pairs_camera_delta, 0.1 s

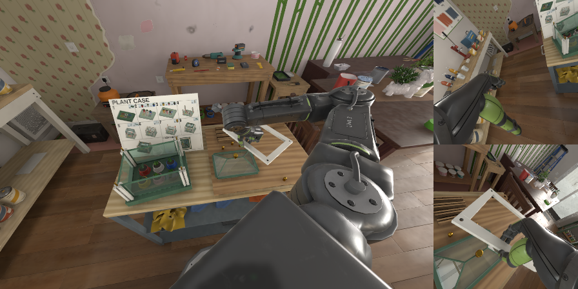R 121 -8 611, 1 66 75, 76 -49 42, 19, tips 14 30 124, 24 63 125, 7 64 125, -10 43 56, -22 42 51. L -493 295 110, 0 67 74, 63 58 -53, 96, tips 15 12 123, 21 -106 124, 4 -106 125, -13 -107 122, -28 -104 102. Base. Head -39 48. Camera 625, 0 -67 -74

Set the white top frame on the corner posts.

R: position x=-48 y=+3 z=-23 rotation rx=+0.2 ry=-5.5 rz=-6.5 grip=-15 thumb thumb_x=+2 thumb_y=+21 thumb_z=-7 index index_x=-2 index_y=-11 index_z=-4 middle middle_x=-1 middle_y=-11 middle_z=-5 ring ring_x=+0 ring_y=-1 ring_z=+0 little little_x=+0 little_y=+0 little_z=+0 | L: position x=+0 y=+0 z=+0 | base forward=+0 left=+0 turn_left=+0.0
